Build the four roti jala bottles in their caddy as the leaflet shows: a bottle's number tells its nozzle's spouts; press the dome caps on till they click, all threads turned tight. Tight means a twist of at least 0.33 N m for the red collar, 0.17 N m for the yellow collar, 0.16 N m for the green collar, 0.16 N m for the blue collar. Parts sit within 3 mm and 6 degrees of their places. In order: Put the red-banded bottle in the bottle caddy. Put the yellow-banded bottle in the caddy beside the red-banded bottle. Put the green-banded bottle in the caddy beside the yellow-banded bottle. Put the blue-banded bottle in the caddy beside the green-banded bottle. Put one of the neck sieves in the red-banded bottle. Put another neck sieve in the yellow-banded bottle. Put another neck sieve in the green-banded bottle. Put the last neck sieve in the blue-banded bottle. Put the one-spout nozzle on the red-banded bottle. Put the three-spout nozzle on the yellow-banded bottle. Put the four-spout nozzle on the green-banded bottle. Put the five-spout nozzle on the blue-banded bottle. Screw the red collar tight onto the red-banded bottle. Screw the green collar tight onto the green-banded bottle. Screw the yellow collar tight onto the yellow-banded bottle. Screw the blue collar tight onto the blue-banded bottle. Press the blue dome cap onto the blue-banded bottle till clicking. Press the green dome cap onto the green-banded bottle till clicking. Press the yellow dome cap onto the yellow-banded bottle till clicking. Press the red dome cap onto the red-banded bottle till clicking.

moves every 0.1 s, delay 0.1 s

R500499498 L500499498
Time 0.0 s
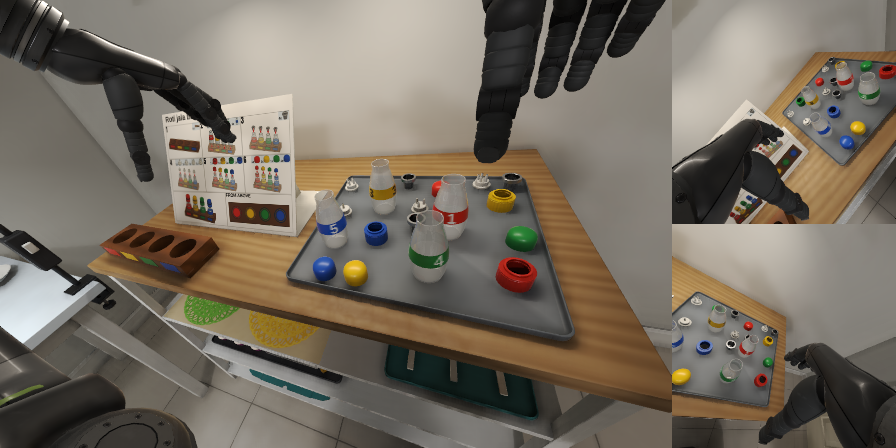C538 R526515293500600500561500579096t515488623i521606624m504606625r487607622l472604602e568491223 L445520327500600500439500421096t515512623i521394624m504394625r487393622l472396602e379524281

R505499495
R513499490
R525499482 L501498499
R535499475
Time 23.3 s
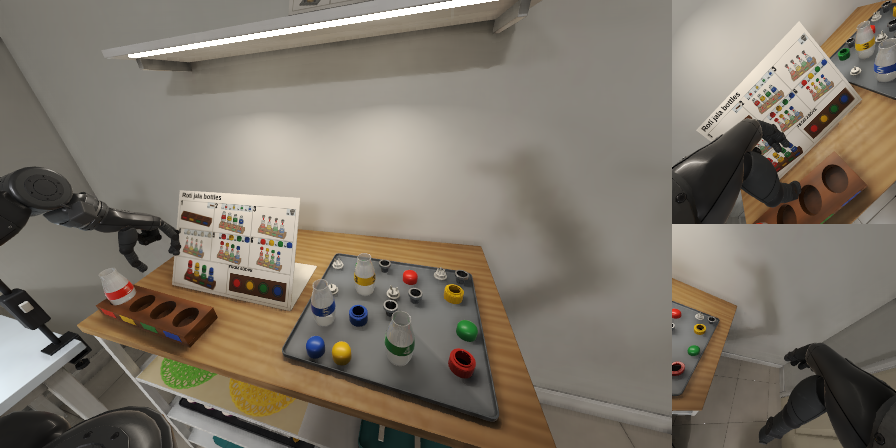C529 R593525278500600500563500578096t515488623i521606624m504606625r487607622l472604602e615526210 L396575359500600500450500414052t515487624i524420625m506419625r490460566l478461559e375548265

L563498498500517500500
L563498500500517500500
L562498502500517500500
L562498504499517499500
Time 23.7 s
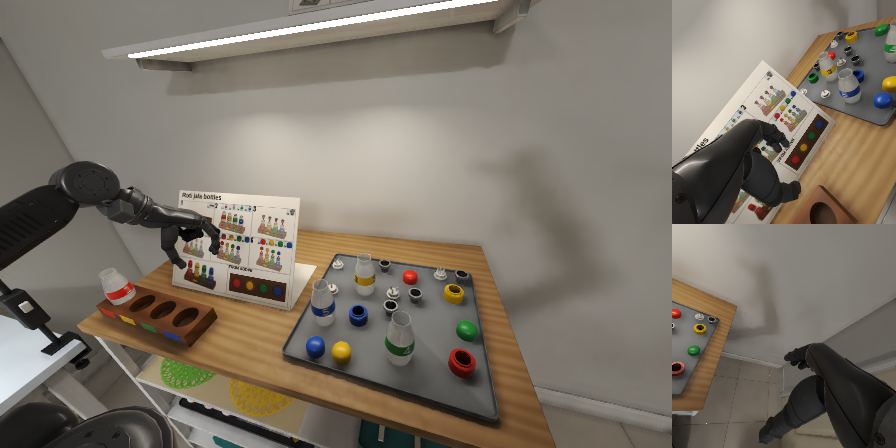C529 R593525278500600500563500578096t515488623i521606624m504606625r487607622l472604602e615526210 L419575358499600500432500427052t515487624i524420625m506419625r490460566l478461559e375548272

L562498506500517499500
L562498508500517499500
L561498510500517500500
L561498511500517500500
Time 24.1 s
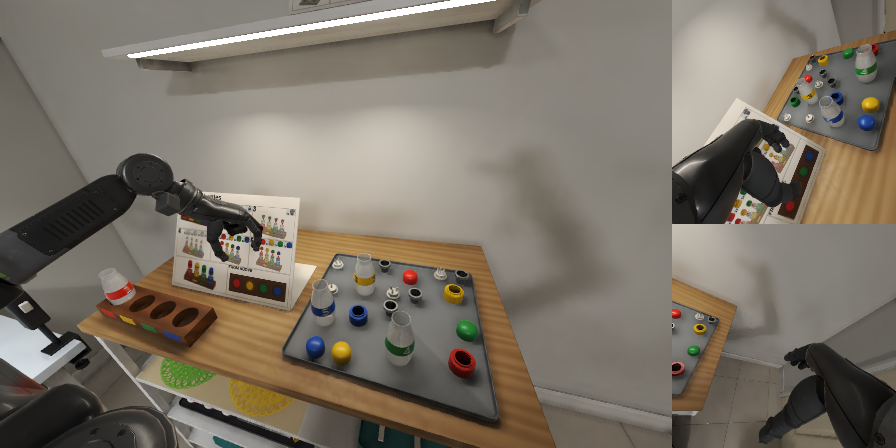C529 R593525278500600500563500578096t515488623i521606624m504606625r487607622l472604602e615526210 L442574361500600500417500444052t515487624i524420625m506419625r490460566l478461559e379549287

L560499512500516500500
L561498513500516499500
L561498513500517499500
L561498512501517500500
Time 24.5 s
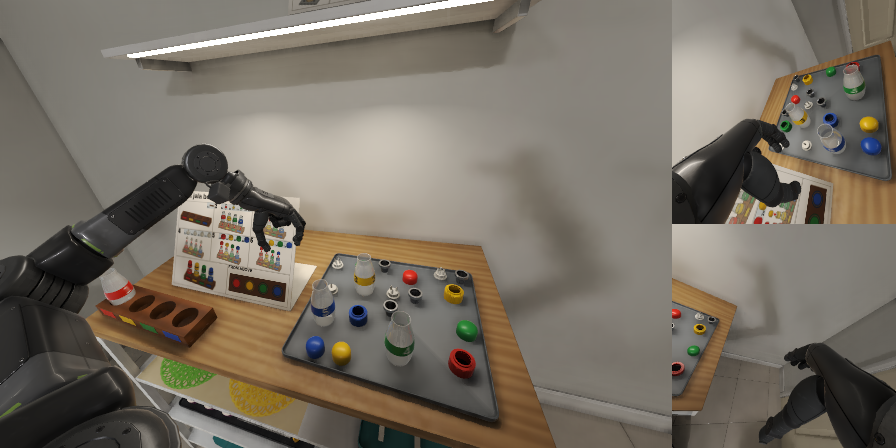C529 R593525278500600500563500578096t515488623i521606624m504606625r487607622l472604602e615526210 L465574366500600499407500464052t515487624i524420625m506419625r490460566l478461559e389554307

L560498512501516500500
L560498512501516500500e555514543
L560498512500516500500e558508538
L560498512501517500500
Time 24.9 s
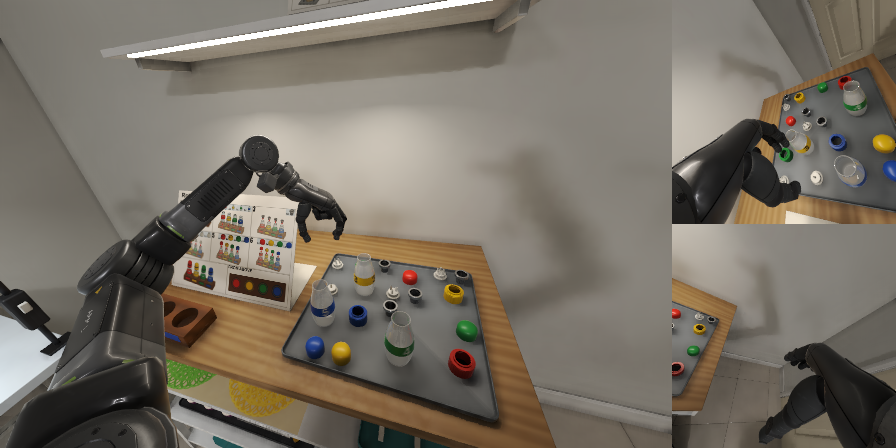C529 R593525278500600500563500578096t515488623i521606624m504606625r487607622l472604602e614526209 L488574371500600500401500485052t515487624i524420625m506419625r490460566l478461559e408562326

L555507510501515500500
L546520508501513500500
L531529505500509500500
L515529502
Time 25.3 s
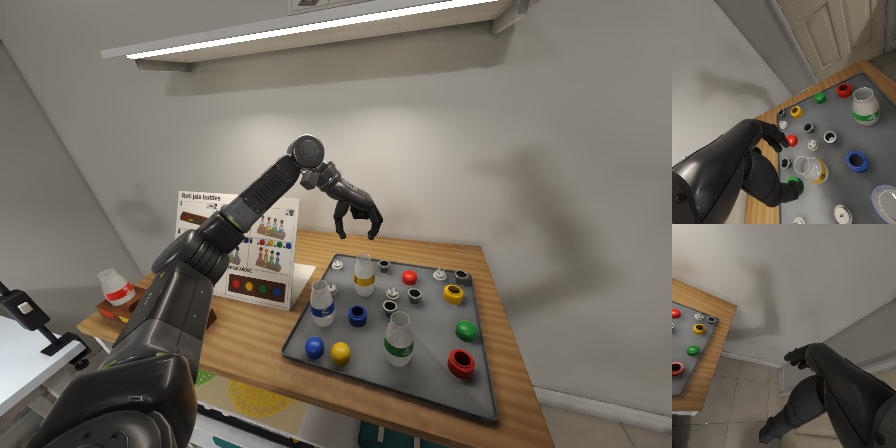C529 R593525278500600500563500578096t515488623i521606624m504606625r487607622l472604602e614526209 L507579376499600500400499504052t515487624i524420625m506419625r490460566l478461559e428564337

L504521500
L500510499
hold
hold
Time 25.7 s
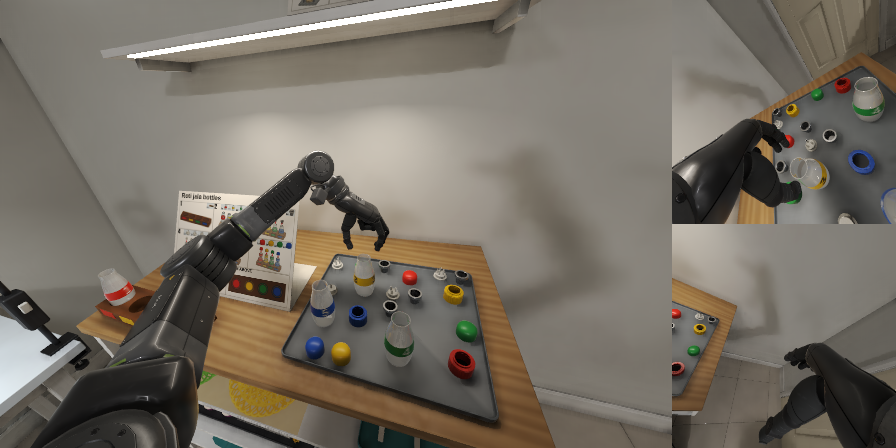C529 R593525278500600500563500578096t515488623i521606624m504606625r487607622l472604602e614526209 L510586376500600499400500506052t515487624i524420625m506419625r490460566l478461559e431568337

hold
hold
hold
L499498497
hold
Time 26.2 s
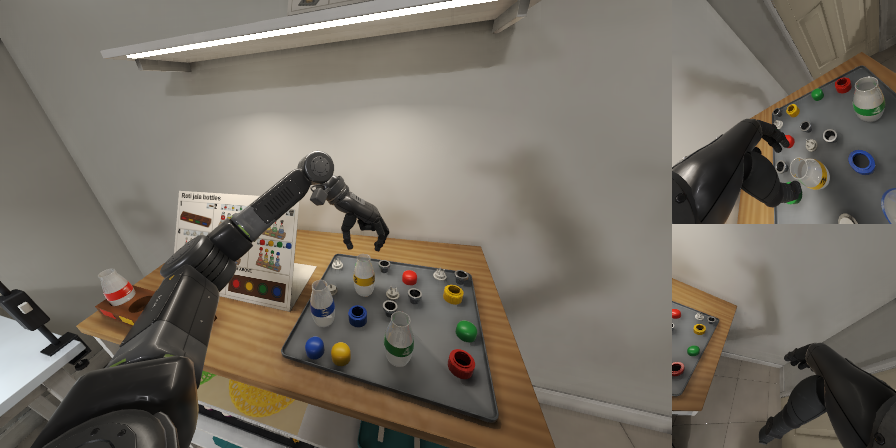C529 R593525278500600500563500578096t515488623i521606624m504606625r487607622l472604602e614526209 L510587376500600500400500506052t515487624i524420625m506419625r490460566l478461559e431568337

hold
hold
L500510499
L499521499501500499500
L499529499
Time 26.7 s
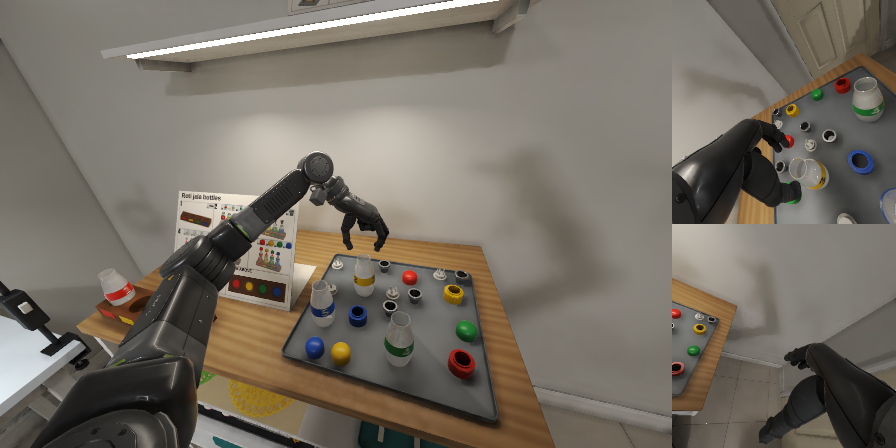C529 R593525278500600500563500578096t515488623i521606624m504606625r487607622l472604602e614526209 L510587376500600500400500506052t515487624i524420625m506419625r490460566l478461559e430568337

L499527499
L500517498500500500500
hold
hold
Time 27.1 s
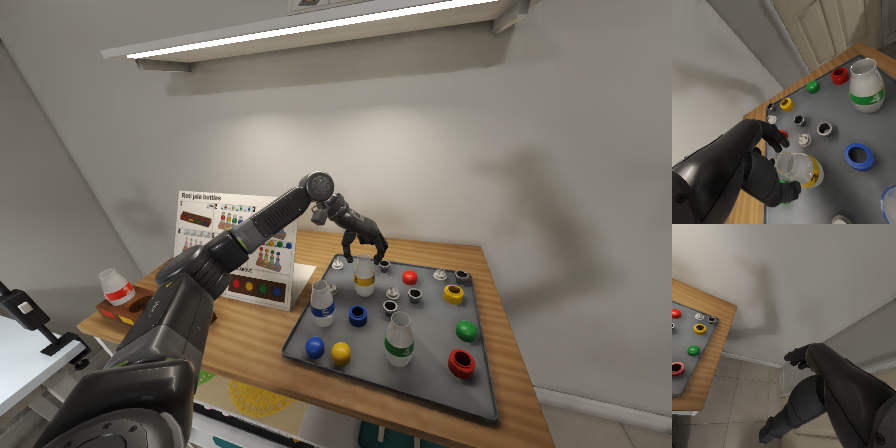C529 R593525278500600500563500578096t515488623i521606624m504606625r487607622l472604602e614526209 L509598376500600500400500506052t515487624i524420625m506419625r490460566l478461559e428572335

L500498499t500497500i500503500m500502500
Lt500492500i500508500m500508500
L500499499t500488500i500512500m500511500
Lt500489500i500511500m500511500
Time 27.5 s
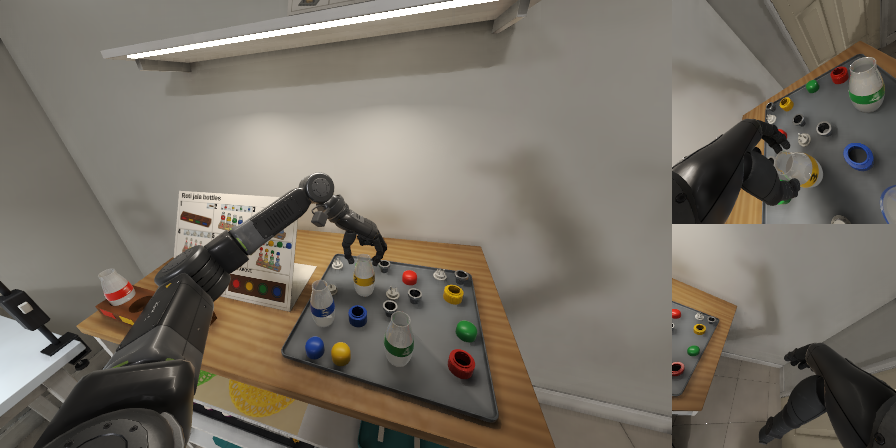C529 R593525278500600500563500578096t515488623i521606624m504606625r487607622l472604602e614526209 L509598376500600500400500506041t515482624i524425625m506425625r490460566l478461559e427572335

Lt500495500i500505500m500504500
Lt500501500i500501500m500499500
Lt501494498i499503499m500502499r500500499
Lt501487497i499507498m500506498r500500497l501500497
Lt501489498i499506499m500505499
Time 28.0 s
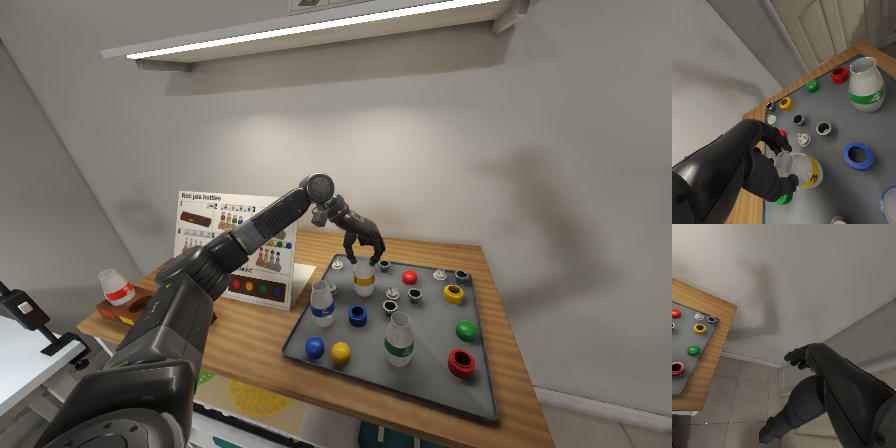C529 R593525278500600500563500578096t515488623i521606624m504606625r487607622l472604602e614526209 L509598376500600500400500506032t515477624i524431626m506430625r490460566l478461559e427572335

Lt501489498i499507499m500505499r500500497
Lr500500497l501500498
Lr500500497l500500498
Lr500500497l500500498
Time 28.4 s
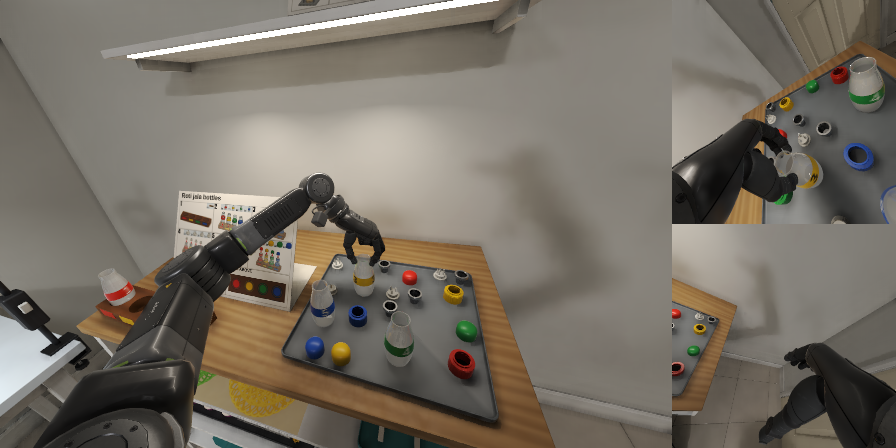C529 R593525278500600500563500578096t515488623i521606624m504606625r487607622l472604602e614526209 L509598376500600500400500506030t515476624i524432626m506431625r490460562l479461556e427572335

Lr500500497l500500498
L500492499
L500482499r500499498l500499498e503491503
L499466498
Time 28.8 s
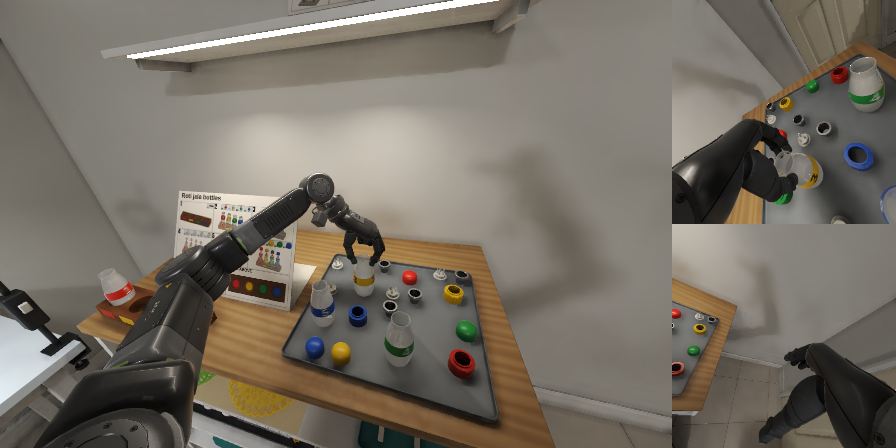C529 R593525278500600500563500578096t515488623i521606624m504606625r487607622l472604602e614526209 L509597376500600500400500506030t515476624i524432626m506431625r490460559l479460553e428572335

L497453497
L492443494500498500500r499499499l500499499
L486440491500497500500
L476445487500495500500
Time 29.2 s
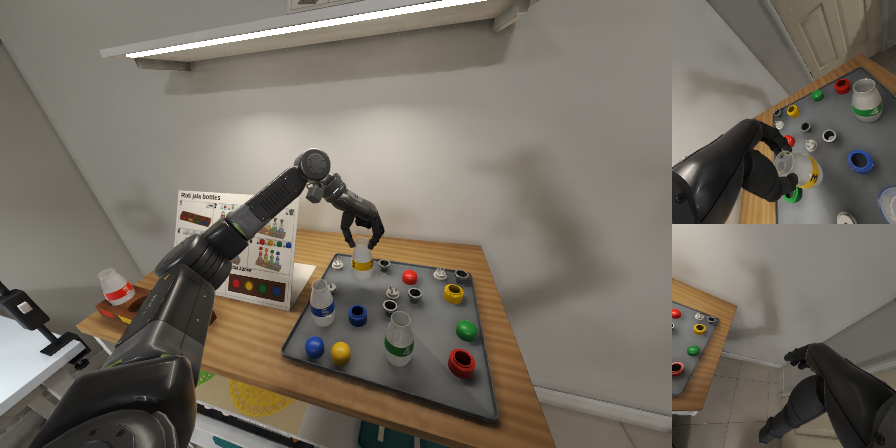C529 R593525278500600500563500578096t515488623i521606624m504606625r487607622l472604602e614526209 L508582375501600500400501506030t515476624i524432626m506431625r490459557l478459552e429566337

L467452482500494500500r500499499
L458465478500492501500
L451478474500491501500t500487497i499507498m500506498r500499499e455491479
L446489474500490500500t501485497i499508498
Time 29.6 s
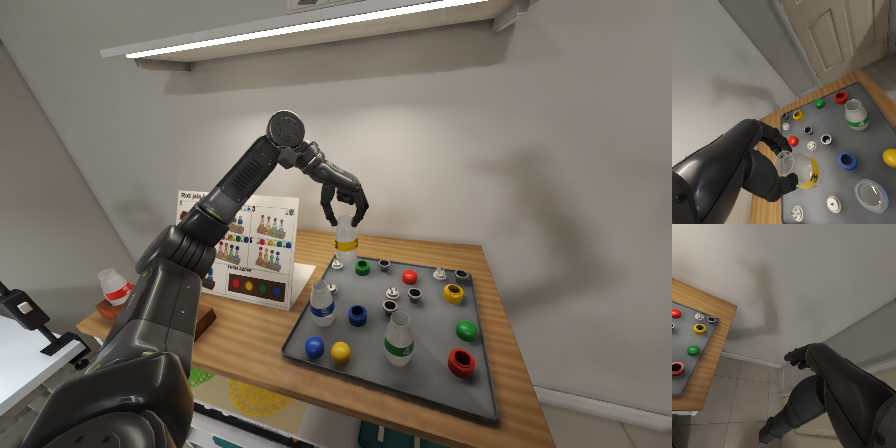C529 R593525278500600500563500578096t515488623i521606624m504606625r487607622l472604602e614526209 L496564369501600500400501498030t515476624i524432626m506431625r490458556l478459551e422560334

L443496474499489500500t501484496i499509498m499507498
L443498477499489500500
L442499480499489500500
L442498485500489500500
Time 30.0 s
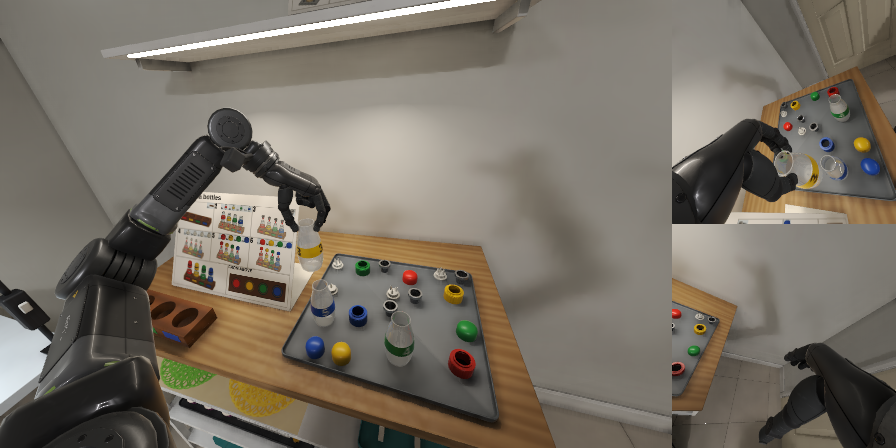C529 R593525278500600500563500578096t515488623i521606624m504606625r487607622l472604602e615526210 L476562360500600500401500484029t515476624i524432626m506431625r490457556l478459551e402558321

L441499488500489500500
L440498491500489500500e467492452
L439499494500489500500
L439499497500489501500
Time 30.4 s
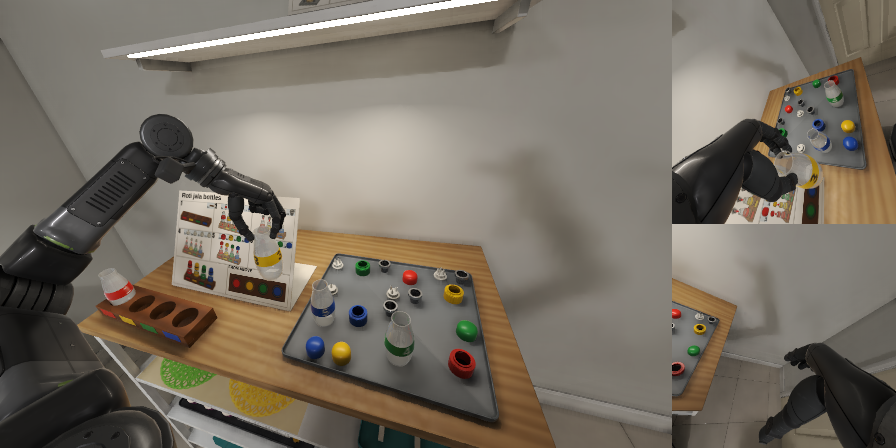C529 R593525278500600500563500578096t515488623i521606624m504606625r487607622l472604602e615526210 L453561355501600501405501469029t515476624i524432626m506431625r490457556l478459551e386554302

L439499500499489501500
L439499502499489501500
L439498504500489500500
L440499506500489500500
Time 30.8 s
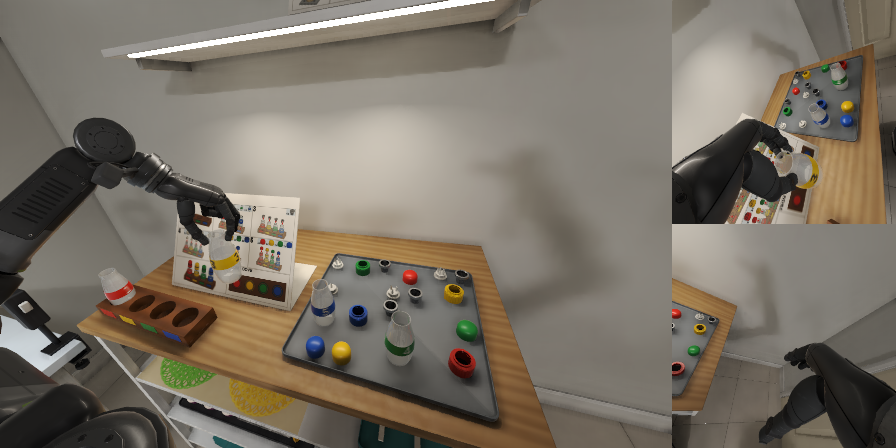C529 R593525278500600500563500578096t515488623i521606624m504606625r487607622l472604602e615526210 L429561355501600500410501456029t515476624i524432626m506431625r490457556l478459551e379552287

L440499508500488501500
L441499509500489501500
L441499510500489501500
L440499510500489501500
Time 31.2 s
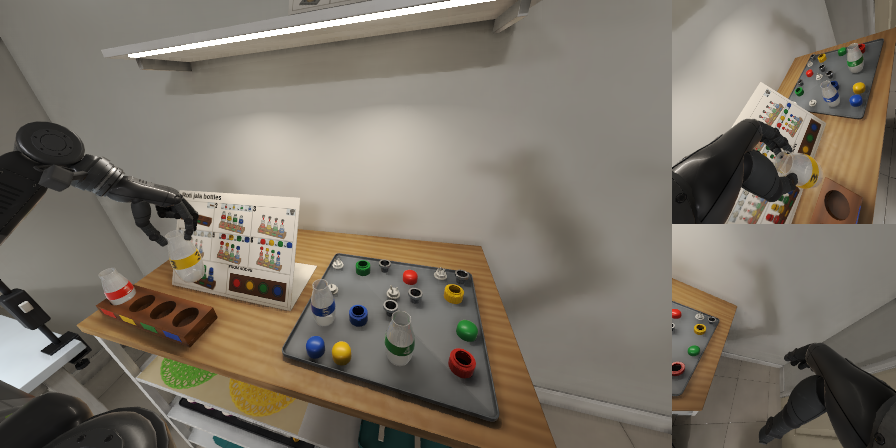C529 R593525278500600500563500578096t515488623i521606624m504606625r487607622l472604602e615526210 L406561358501600500418501443029t515476624i524432626m506431625r490457556l478459551e377551281

L440499510500488501500
L441500509500489501500
L442502510500489501500
L445510509500490501500
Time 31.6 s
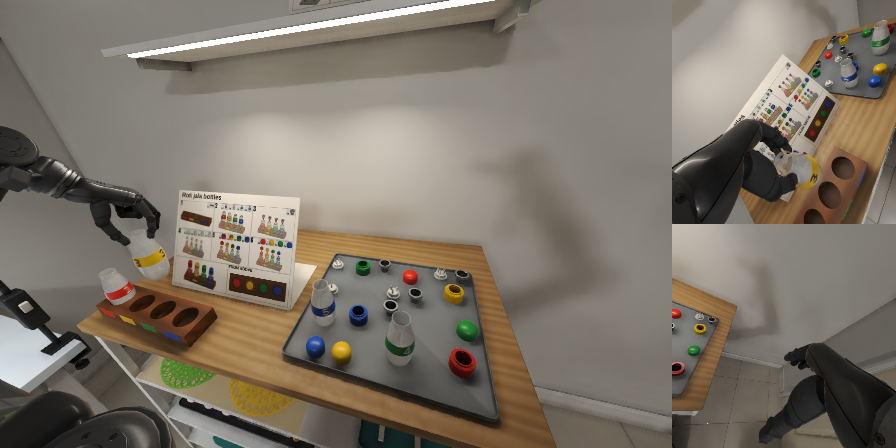C529 R593525278500600500563500578096t515488623i521606624m504606625r487607622l472604602e615526210 L383561361501600500427501431029t515476624i524432626m506431625r490457556l478459551e378550282

L449522509500490501500
L459535507501492501500
L471545505501494501500
L485544503
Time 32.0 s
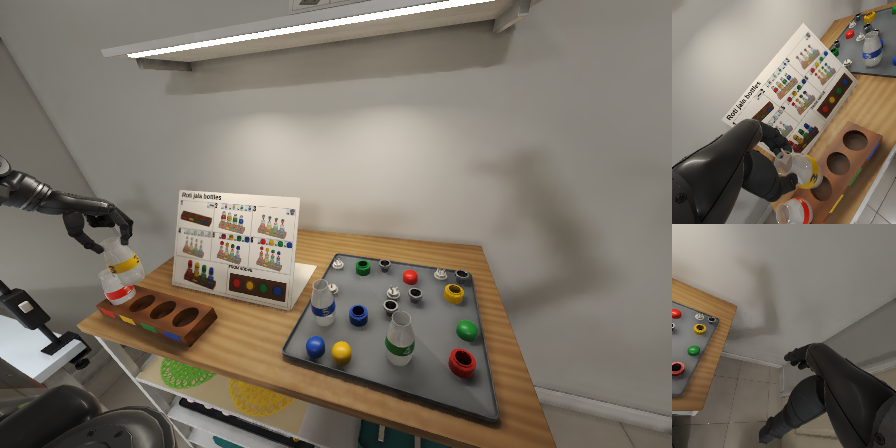C529 R593525278500600500563500578096t515488623i521606624m504606625r487607622l472604602e615526210 L363569364501600500437501423029t515476624i524432626m506431625r490457556l478459551e379550286

L494536501500499501500
L500522501
L502510500
hold
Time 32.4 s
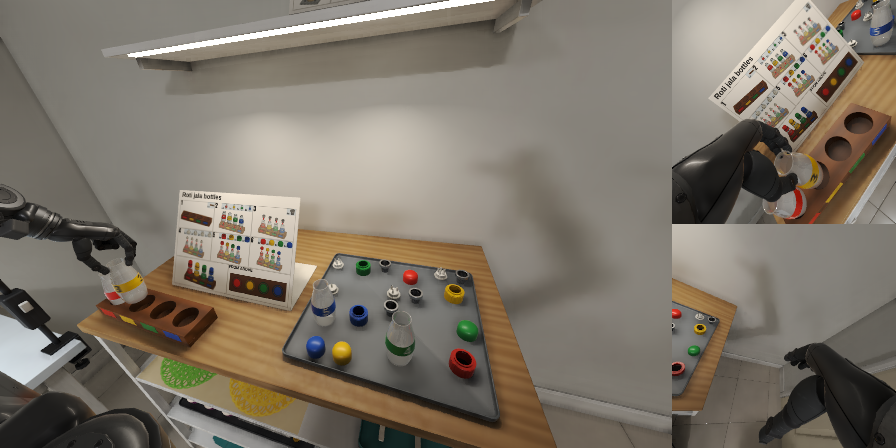C529 R593525278500600500563500578096t515488623i521606624m504606625r487607622l472604602e615526209 L359584365500600500439500421029t515476624i524432626m506431625r490457556l478459551e378556284

hold
hold
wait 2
L502498501i498510497
hold
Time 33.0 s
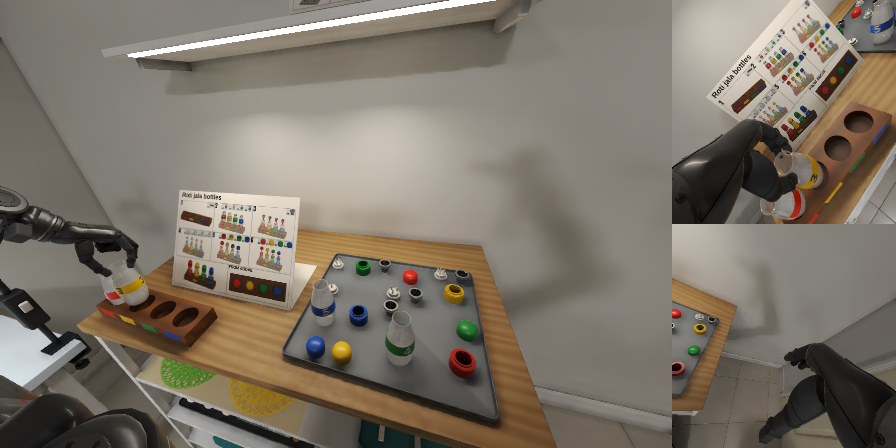C529 R593525278500600500563500578096t515488623i521606624m504606625r487607622l472604602e615526210 L359585365500600500439500421029t515476624i524432626m506431625r490457556l478459551e378556284

hold
hold
L502505499
L502512499
L502519499
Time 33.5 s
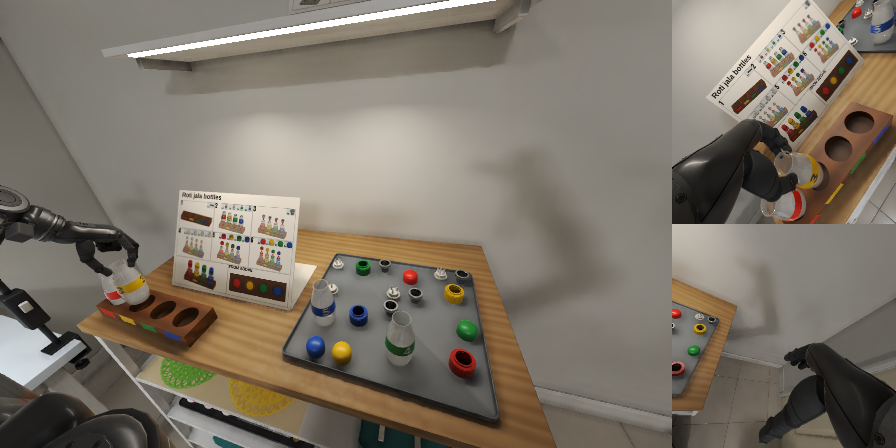C529 R593525278500600500563500578096t515488623i521606624m504606625r487607622l472604602e615526210 L359585365500600500439500421029t515476624i524432626m505431625r490457556l478459551e378556284

L501521500
L501520500
L501517500
L502510499
